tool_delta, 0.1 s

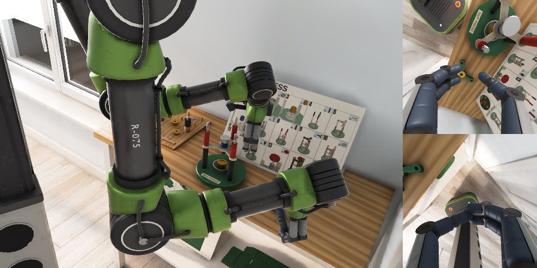R 241 651 585, 0 100 0, 26 0 -97, 0, tips 0 -4 128, 12 4 130, -12 5 130. L 185 585 860, 0 100 -4, 26 4 97, 30, tips 0 24 146, 12 -23 146, -12 -23 146. Base. Camera 770, 4 55 84, 100 -7 0

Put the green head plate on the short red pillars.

R500500500t500500500i500500499m500499500 L462481555497501502501t500500499i500500500m500500500 B500500500
